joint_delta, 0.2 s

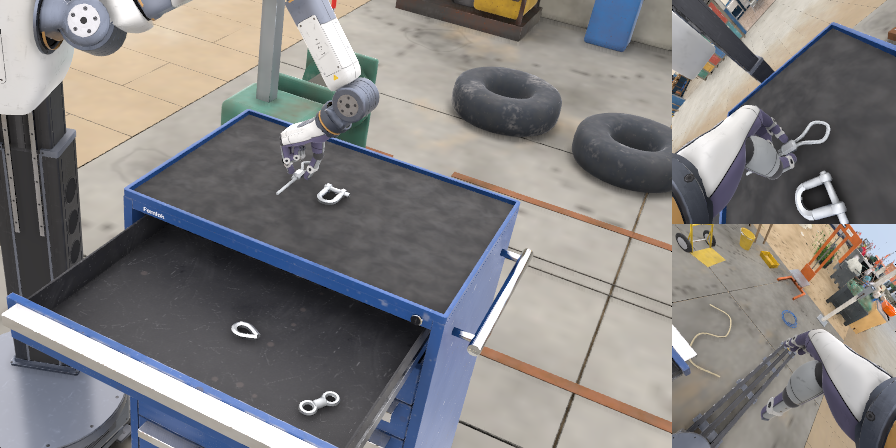R joints 110 15 -86 115 74 -96 98, 449 38 1198, 0 0 -100, 100 0 0, 96, tips 15 -12 123, 21 106 124, 4 106 125, -13 107 122, -28 104 102. L joints 29 127 -99 91 -32 76 3, 6 615 1004, 1 -1 -100, 32 95 0, 11, tips 15 -29 124, 15 -65 125, 7 -45 63, -10 -42 56, -22 -42 51. Torso joints 774. Base. Camera 1444 745 1835, -84 -2 -55, -10 99 12

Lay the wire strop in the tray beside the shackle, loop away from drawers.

R500500500499500500499500 L508469468469491488469489t502479493i503520493m500500501r500500500l500500500 B500500500
